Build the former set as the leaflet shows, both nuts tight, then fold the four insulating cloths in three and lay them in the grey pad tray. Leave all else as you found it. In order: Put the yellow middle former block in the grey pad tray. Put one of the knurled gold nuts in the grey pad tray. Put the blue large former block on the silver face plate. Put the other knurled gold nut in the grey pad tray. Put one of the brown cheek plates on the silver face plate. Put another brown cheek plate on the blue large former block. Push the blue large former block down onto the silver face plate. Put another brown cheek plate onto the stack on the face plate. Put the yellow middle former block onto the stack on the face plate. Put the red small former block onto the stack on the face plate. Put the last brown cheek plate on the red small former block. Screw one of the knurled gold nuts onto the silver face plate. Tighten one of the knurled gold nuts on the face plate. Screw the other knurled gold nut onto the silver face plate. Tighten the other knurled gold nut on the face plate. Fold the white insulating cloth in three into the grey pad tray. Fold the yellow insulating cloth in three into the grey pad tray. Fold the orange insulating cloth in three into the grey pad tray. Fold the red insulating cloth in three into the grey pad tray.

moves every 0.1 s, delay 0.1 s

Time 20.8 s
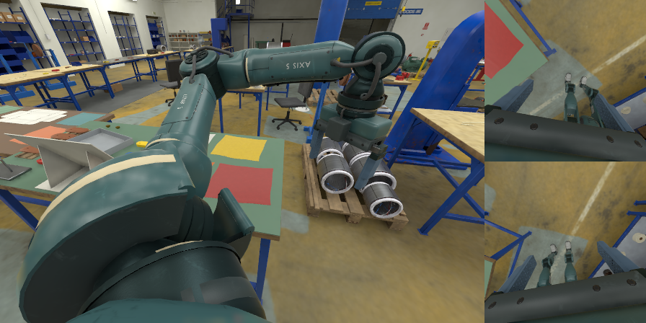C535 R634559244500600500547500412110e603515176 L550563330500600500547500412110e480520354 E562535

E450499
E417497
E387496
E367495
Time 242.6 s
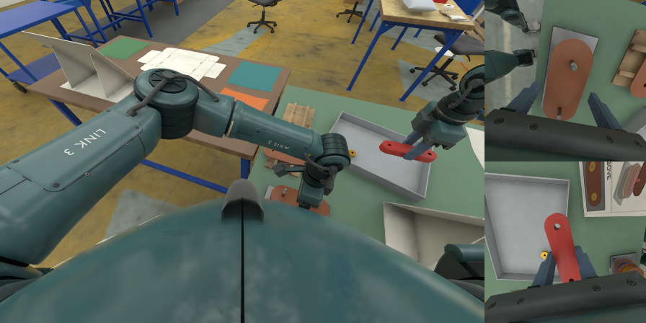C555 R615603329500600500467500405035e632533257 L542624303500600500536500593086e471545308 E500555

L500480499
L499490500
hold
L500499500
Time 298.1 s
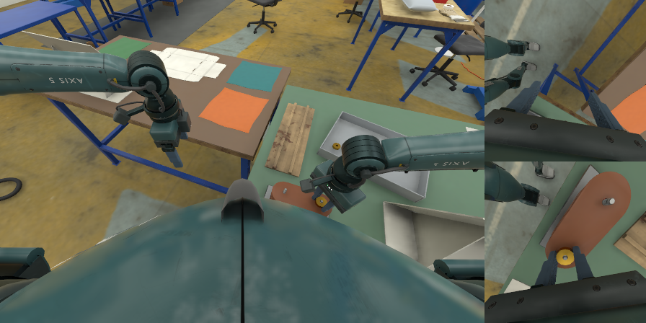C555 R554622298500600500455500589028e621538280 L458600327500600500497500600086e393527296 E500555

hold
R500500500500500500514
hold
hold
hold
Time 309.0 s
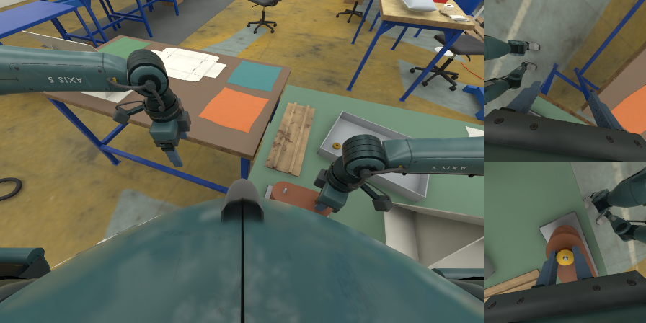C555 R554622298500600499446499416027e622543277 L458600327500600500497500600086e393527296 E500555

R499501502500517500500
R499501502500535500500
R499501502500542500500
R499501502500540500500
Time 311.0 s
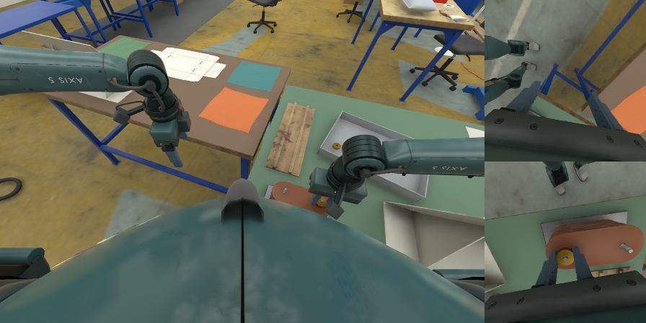C555 R554622298499600499404500528027e622543277 L458600327500600500497500600086e393527296 E500555

Re494479511
R499500502e492478512 Le500501500
Re490479512
Re490481511
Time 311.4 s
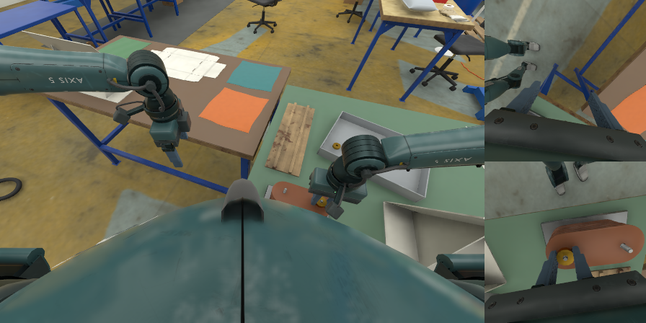C555 R554622298500600499404500528027e620535281 L458600327500600500497500600086e393527296 E500555

hold
hold
hold
R499501501
Re502503499
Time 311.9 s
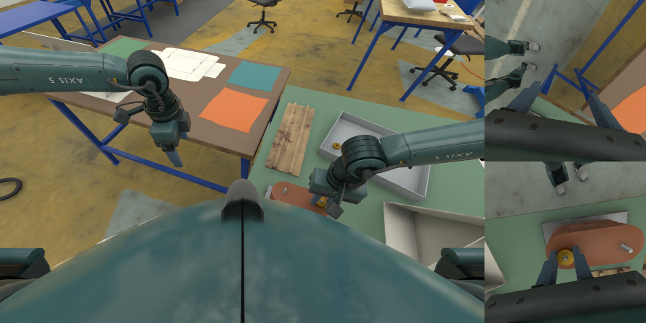C555 R554622298500600499404500528027e618530284 L458600327500600500497500600086e393527296 E500555

hold
hold
hold
hold
R499501501500516500500e504511496
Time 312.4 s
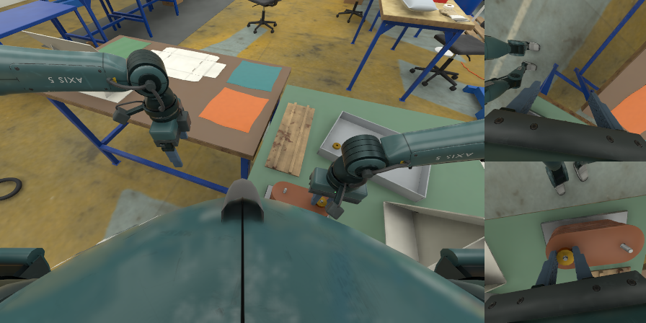C555 R554622298500600499404500528027e618531283 L458600327500600500497500600086e393527296 E500555

R499501501500532500500
R499501501500537500500
R499501501500535500500
R500501501500522500500
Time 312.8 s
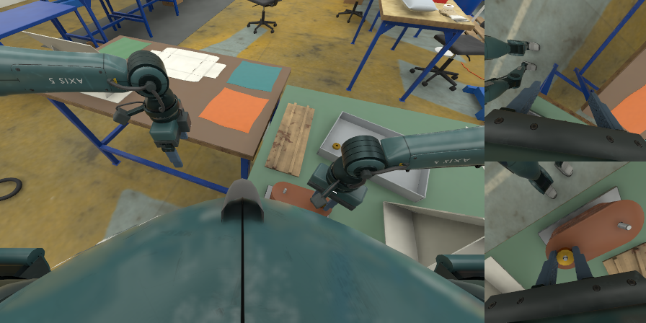C555 R554622298499600499426500567027e620535281 L458600327500600500497500600086e393527296 E500555

hold
hold
R500501501500516500500
R500501501500532499500
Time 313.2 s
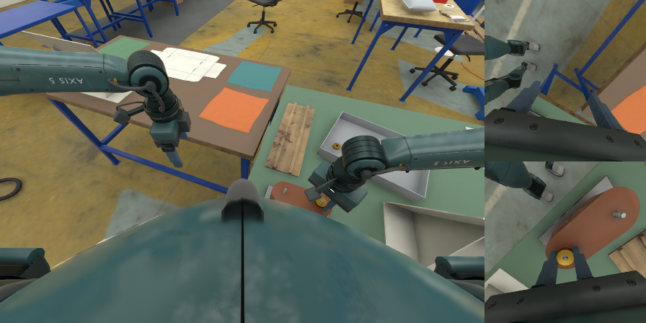C555 R554622298499600499438500578027e620536281 L458600327500600500497500600086e393527296 E500555

R500501501500536499500e501503500
R500501501500535500500
R500501501500522500500
hold
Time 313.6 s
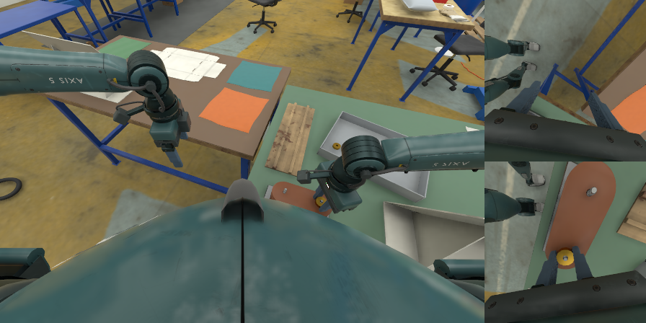C555 R553622298500600500484500599027e621538280 L458600327500600500497500600086e393527296 E500555

R500501500500501500500
hold
hold
R500501500500500500515
hold
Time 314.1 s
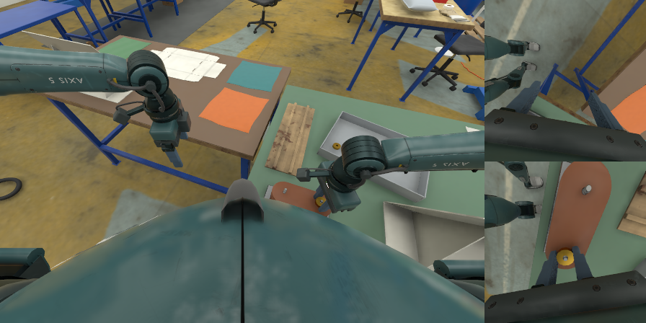C555 R553622298500600500487500599027e621538280 L458600327500600500497500600086e393527296 E500555

hold
hold
hold
hold
Re497493504
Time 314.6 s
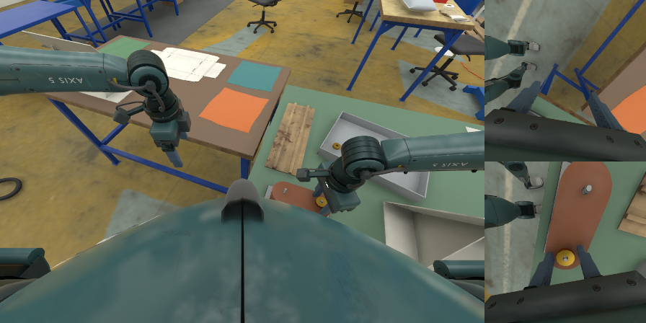C555 R553622298500600500487500599042e621539280 L458600327500600500497500600086e393527296 E500555

Re494485509
Re492479510
R499500500e489475513
Re489474512
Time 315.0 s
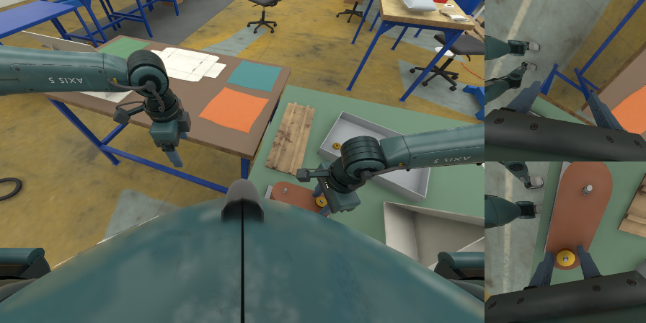C555 R553622298500600500487500599042e619533282 L458600327500600500497500600086e393527296 E500555

R500500499499499500500e486477512
Re486476511
R500500500500500500500
Re496493503
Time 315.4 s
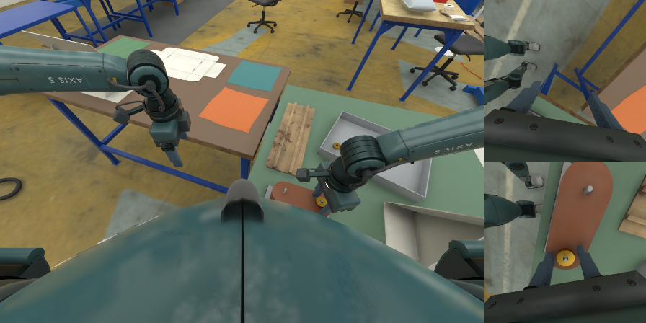C555 R554622298500600500486500599042e613523288 L458600327500600500497500600086e393527295 E500555

hold
hold
hold
R500499500e503502498
R501498500500497500500e508507494
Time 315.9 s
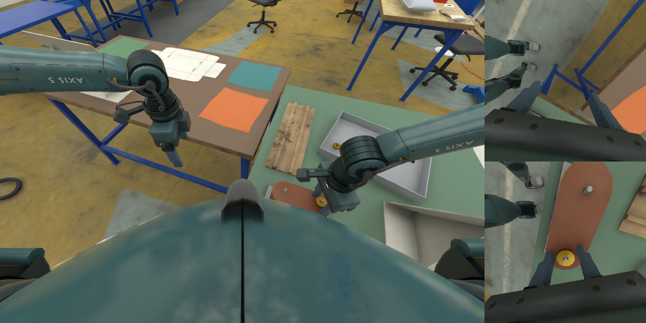C555 R553622298500600500487500599042e612521288 L458600327500600500497500600086e393527295 E500555

R501499500500479500500e512516491
R500500500500461500500e515527488
R500501501501453500500e516529486
R501500501501451500500e513529486
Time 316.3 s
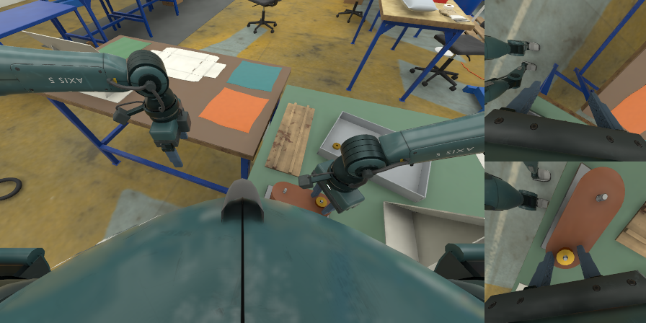C555 R553622298500600499458501591042e617528285 L458600327500600500497500600086e393527295 E500555

R500500500500451500500
R500500500500451500500
R500500500501451500500
R500500500500451500500e502504499
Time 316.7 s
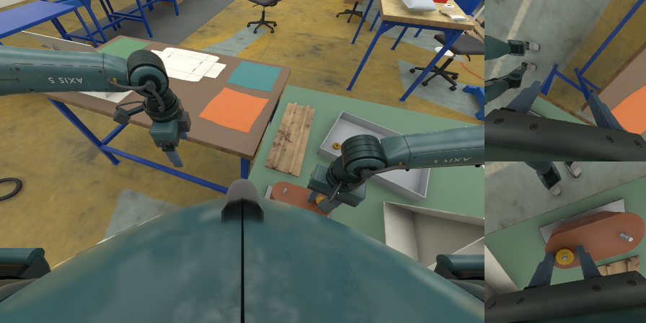C555 R554622298500600499407500537042e620535281 L458600327500600500497500600086e393527296 E500555

R500500500500450500500
R500500500500451500500
R500500500500451500500
R500500500500451500500e502502499
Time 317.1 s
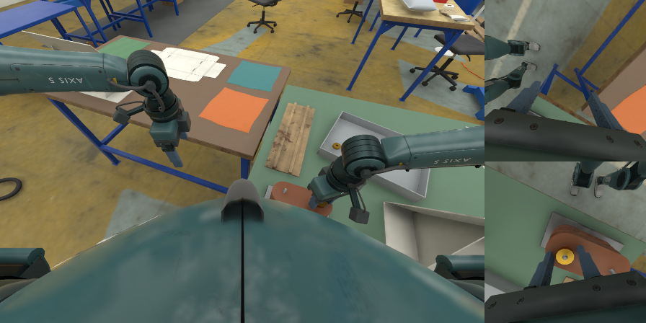C555 R553622298500600500407500464042e620535281 L458600327500600500497500600086e393527296 E500555

R500500500500451500500
R500500500500451500500
R500500500500451501500
R500500500500451501500e502502498
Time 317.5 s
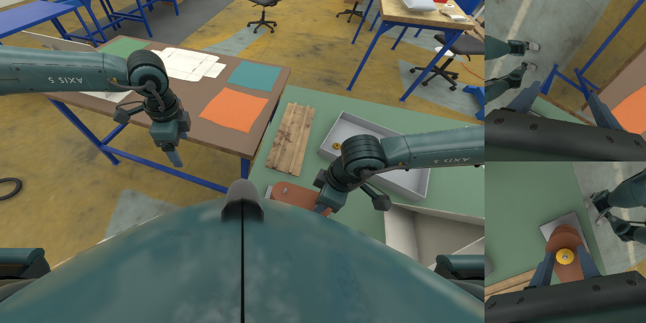C555 R553622298500600500456500410042e620535281 L458600327500600500497500600086e393527296 E500555

R500500500500451500500
R500500500500451500500
R500500500501451500500e501501499
R500500500501452500500
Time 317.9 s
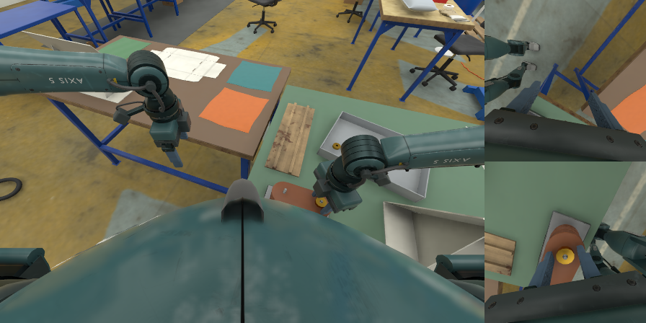C555 R553622298500600499529500404042e620535281 L458600327500600500497500600086e393527296 E500555

R500500500500451500500
R500500500500450500500
R500500500500450500500e501503499
R500500500500451500500
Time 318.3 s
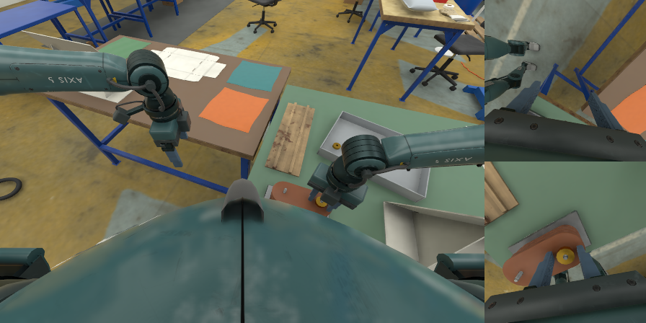C555 R554622298500600500581500441042e620534281 L458600327500600500497500600086e393527296 E500555

R500500500500451500500
R500500500500451500500e500502500
R500500500500451500500
R501500500500454500500
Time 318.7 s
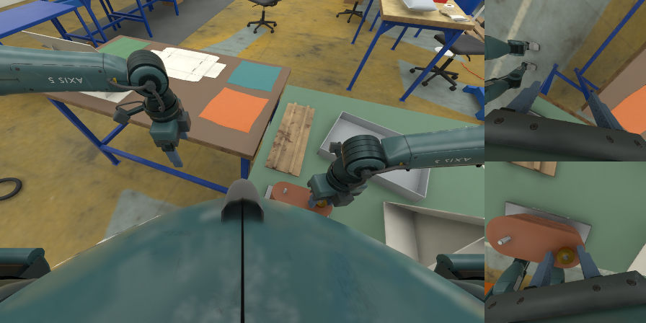C555 R553622298500600500598501521042e620535281 L458600327500600500497500600086e393527295 E500555

R500500500500471500500
hold
R500500500500499500500
hold
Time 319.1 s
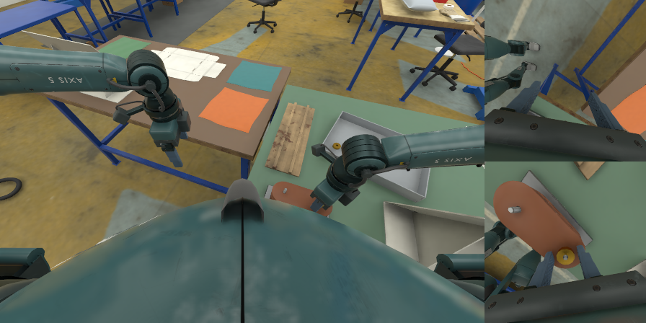C555 R554622298500600499579501561042e620535281 L458600327500600500497500600086e393527295 E500555

R500500500500500500460
R500500500500500500460
R500500500500500500460
R500500500500500500467
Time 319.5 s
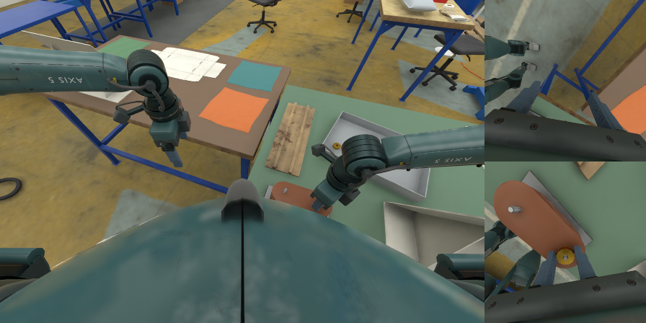C555 R554622298500600499579501561033e620535281 L458600327500600500497500600086e393527295 E500555

hold
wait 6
R500500500500518500500
R500500501500536500500
R500500501500542500500
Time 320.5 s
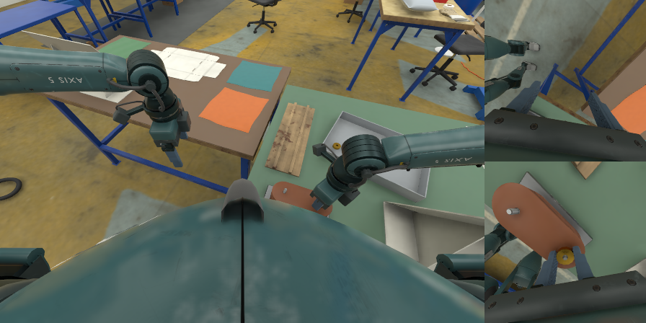C555 R554622298500600499585500553028e620535281 L458600327500600500497500600086e393527295 E500555

R500500500500539500500
R500500500500525500500
hold
hold
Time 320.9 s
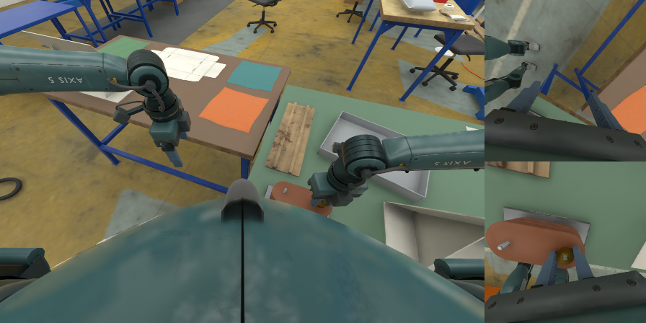C555 R554622298500600500600500502028e621538280 L458600327500600500497500600086e393527295 E500555

hold
R500500501500518500500
R500500501500536500500e499502500
R500500501500541500500
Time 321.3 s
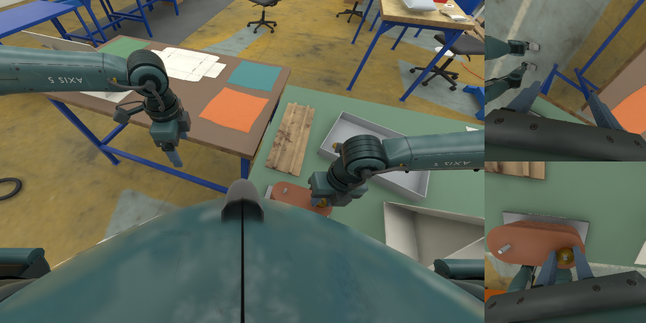C555 R554622298500600500599500490028e621538279 L458600327500600500497500600086e393527296 E500555

R499500501500538500500
R499500501500524500500
R499500501500509500500
hold
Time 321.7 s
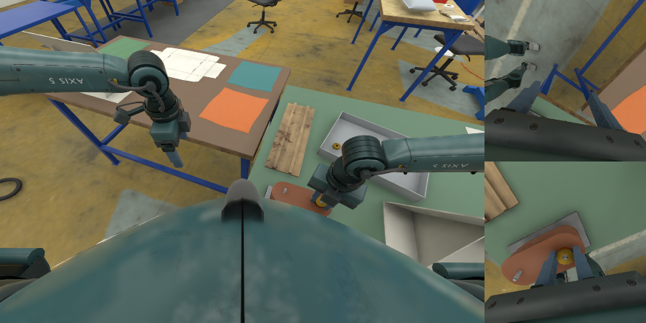C555 R554622298500600500581500442028e621540279 L458600327500600500497500600086e393527296 E500555

hold
R499500501500517500500
R499500501500535500500
R499500501500542500500e499504500
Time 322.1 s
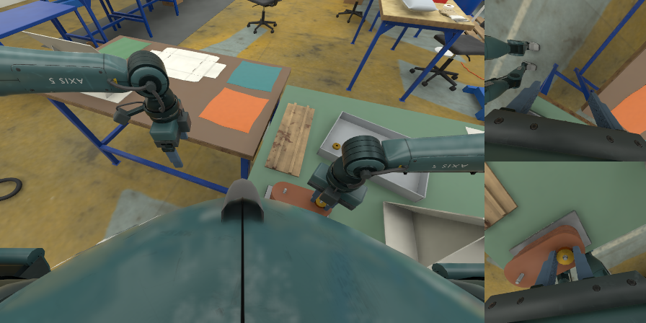C555 R554622298500600500573500432028e622541279 L458600327500600500497500600086e393527296 E500555

R499500501500540500500
R499500501500524500500
hold
hold
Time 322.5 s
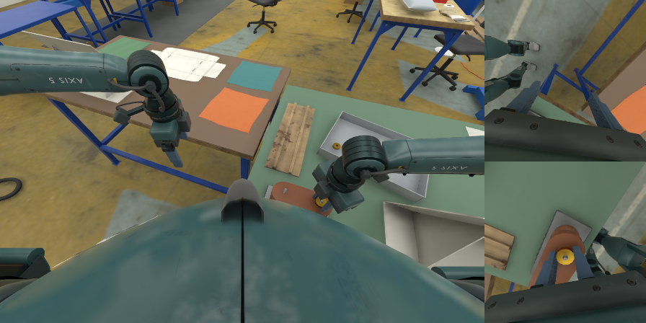C555 R554622298500600500529500404028e622542278 L458600327500600500497500600086e393527296 E500555

hold
R499500501500518500500
R499500501499536500500
R499500501499541500500e500503500
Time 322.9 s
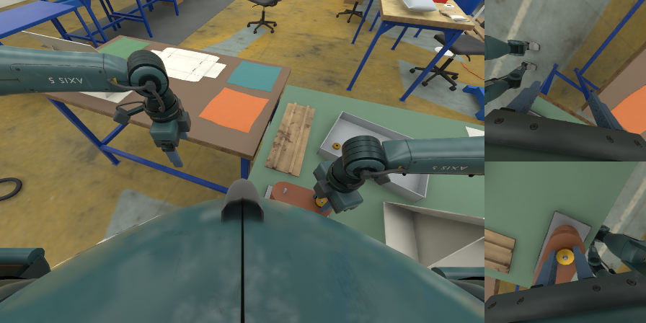C555 R554622298500600500525500403028e622543278 L458600327500600500497500600086e393527296 E500555

R500500501500539500500
R500500501500524500500
hold
hold
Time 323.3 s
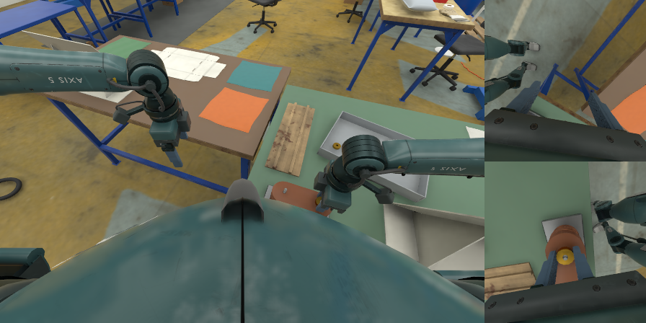C555 R554622298500600500466500406028e622544277 L458600327500600500497500600086e393527296 E500555

R500500501500500500500
hold
R500500501500503500500
R500500501500517500500
R500500501500533500500e501501499
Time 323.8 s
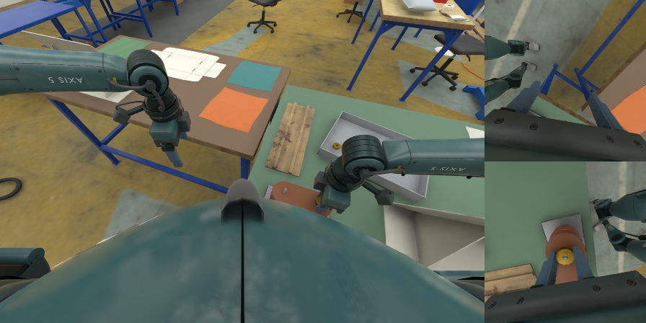C555 R554622298500600500463500407028e622544277 L458600327500600500497500600086e393527296 E500555

R500500501500541500500
R500500501500539500500
R500500501500525500500
hold
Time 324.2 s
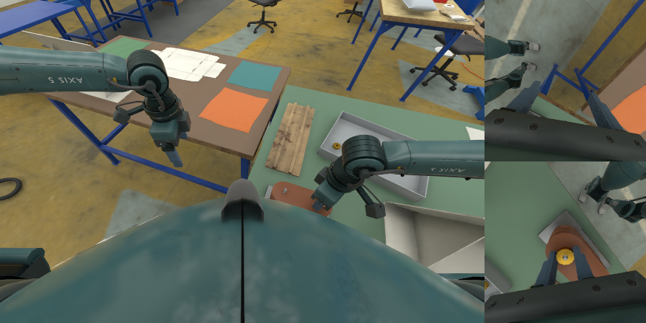C555 R554622298500600499420500440028e623545276 L458600327500600500497500600086e393527296 E500555

hold
hold
R500500501500518500500
R500500501500536500500
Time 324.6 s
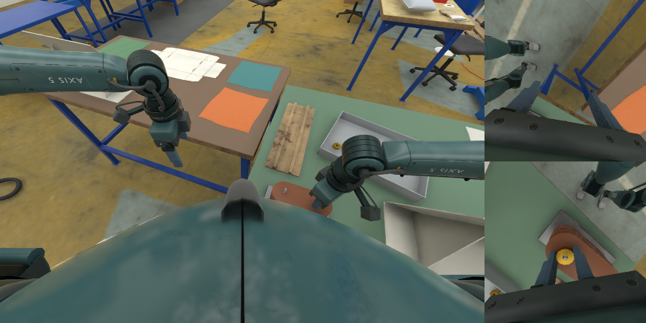C555 R554622298500600499416500446028e623546276 L458600327500600500497500600086e393527296 E500555

R500500501500542500500e501501499
R500500501500539500500
R500500501500524500500
hold
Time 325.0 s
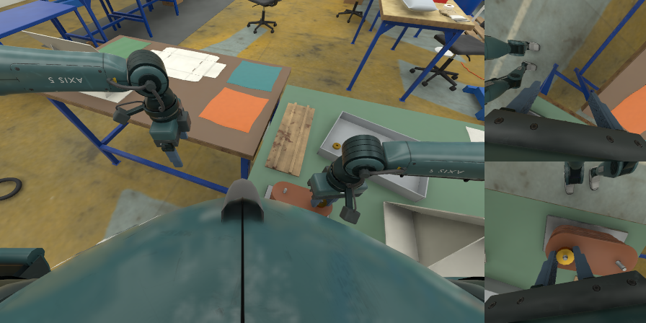C555 R554622298500600499400500501028e623547276 L458600327500600500497500600086e393527296 E500555

hold
hold
Re500495502
Re498488506
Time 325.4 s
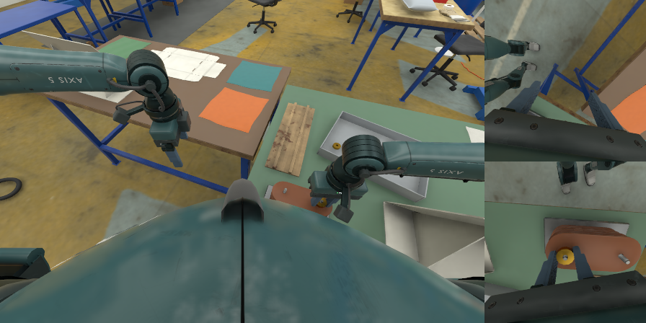C555 R554622298500600499400500508028e623547275 L458600327500600500497500600086e393527296 E500555

Re498482508
Re495481510
Re495480510
R499500501e494479510 Le500501500
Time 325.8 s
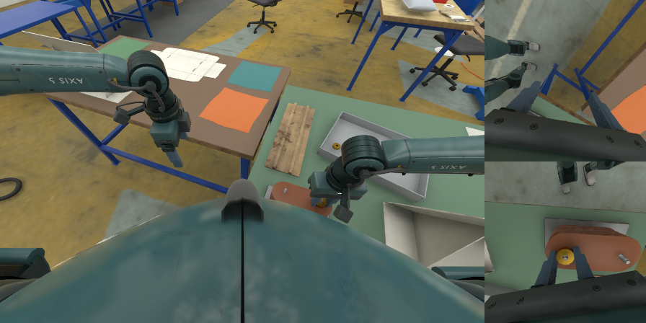C555 R554622298500600499400500508028e622541279 L458600327500600500497500600086e393527296 E500555

Re493478510
Re492477511
hold
hold
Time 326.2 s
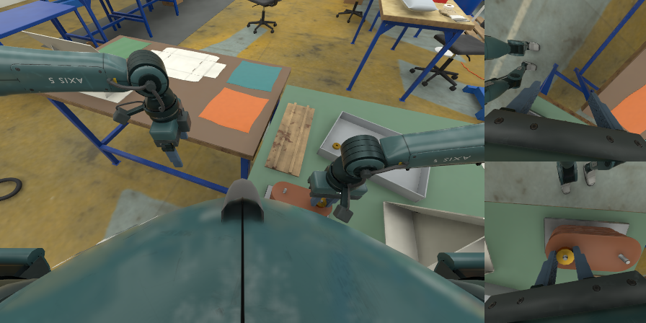C555 R554622298500600499400500508028e618532283 L458600327500600500497500600086e393527296 E500555

hold
hold
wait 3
R500500501500518500500e506515493
R500500501500536500500
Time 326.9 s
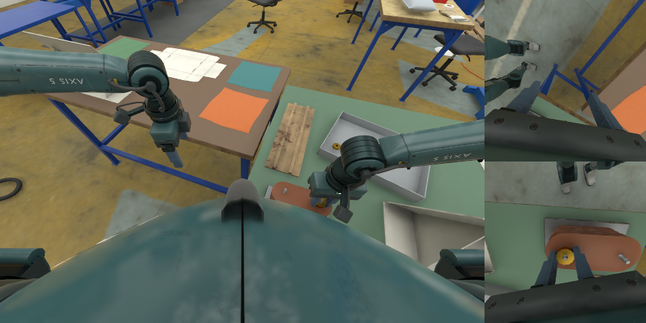C555 R554622298500600499400500508028e618531284 L458600327500600500497500600086e393527296 E500555

R500500501500542500500
R500500501500539500500
R500500501500524500500
R500500501500508500500
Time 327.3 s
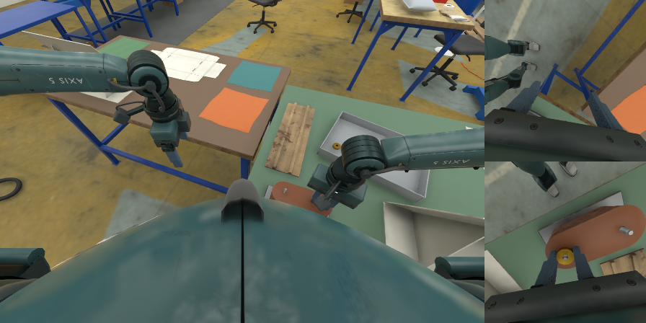C555 R554622298500600499416500555028e621537280 L458600327500600500497500600086e393527296 E500555

hold
R500500501500500500500
R500500501500503500500
R500500501500518500500e499499501
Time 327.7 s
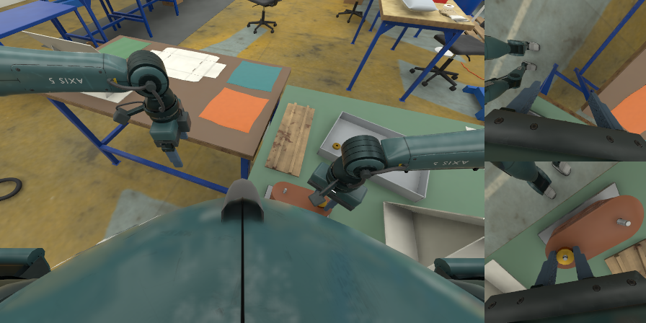C555 R554622298500600499425500566028e621537280 L458600327500600500497500600086e393527296 E500555

R500500501500533500500
R500500501500541500500
R500500501500540500500
R500500500500524500500
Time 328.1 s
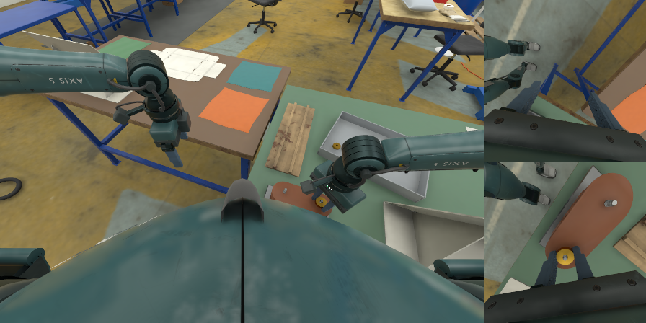C555 R554622298500600500459500591028e621538280 L458600327500600500497500600086e393527296 E500555

hold
R500500500500501500500
hold
R500500501500500500513
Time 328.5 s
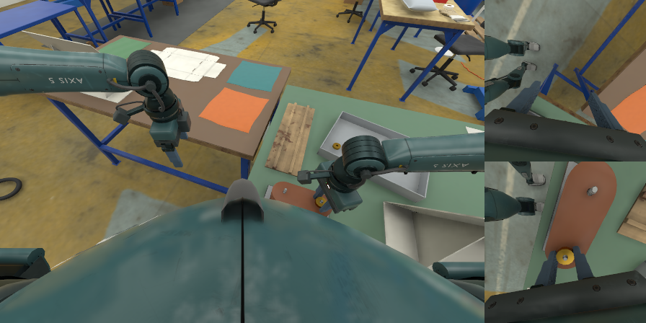C555 R554622298500600500480500598028e621540279 L458600327500600500497500600086e393527296 E500555

hold
R500500500
hold
hold
